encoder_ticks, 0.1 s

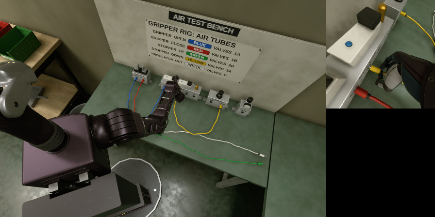R joints 11 22 32 66 -4 -75 106, 386 -515 30, 49 8 -87, -60 -69 -40, 0, tips 13 31 89, 16 46 91, 5 37 53, -9 36 47, -18 35 43. Torso joints 865. Base. Camera -176 -216 1046, 44 -16 -89, -32 -95 1
2177,2303,2408,2798,2008,1200,3254,0,13,31,89,16,46,91,5,37,53,-9,36,47,-18,35,43,865,0,0,2048

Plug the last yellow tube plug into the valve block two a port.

2206,2317,2400,2754,2006,1220,3251,0,16,42,84,18,34,84,5,37,53,-9,36,47,-18,35,43,865,0,0,2048
